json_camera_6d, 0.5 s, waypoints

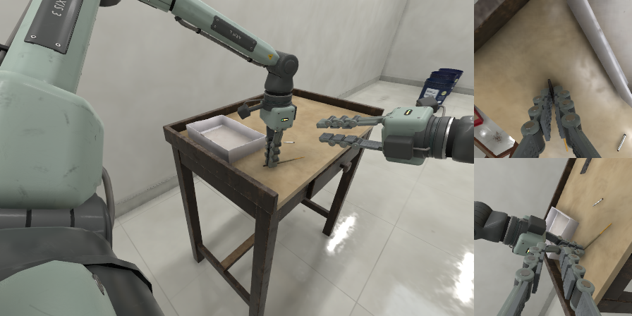R 196 -58 455, -63 -16 76, 34 82 46, 22. L 95 5 586, 1 83 56, -32 -52 79, 5. Camera 347, 0 -83 -55
{"right": {"position": [0.196, -0.058, 0.455], "rotation": [0.692, -0.551, 0.466, 0.344, 0.820, 0.457], "gripper": 0.022}, "left": {"position": [0.095, 0.005, 0.586], "rotation": [-0.946, 0.185, -0.264, -0.323, -0.525, 0.788], "gripper": 0.005}}

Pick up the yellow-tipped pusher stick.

{"right": {"position": [0.196, -0.058, 0.455], "rotation": [0.692, -0.550, 0.466, 0.344, 0.820, 0.457], "gripper": 0.022}, "left": {"position": [0.094, -0.008, 0.579], "rotation": [-0.943, 0.193, -0.269, -0.331, -0.520, 0.787], "gripper": 0.000}}
